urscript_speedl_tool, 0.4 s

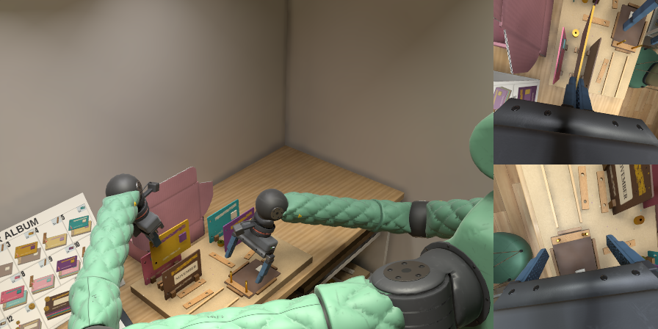R -27 1023 1178, -38 92 -12, -72 -21 67, 110. L -267 922 1169, 24 94 24, 74 -1 -68, 3. Camera 1942, -1 51 86, 100 2 0

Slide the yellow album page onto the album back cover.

speedl(in_tool([-0.017, 0.027, -0.151, -0.60, -0.02, -0.22]), a=5) # right
rq_move(0) # right
speedl(in_tool([0.123, 0.068, -0.036, -0.44, 0.01, -0.16]), a=5) # left
rq_move(255) # left
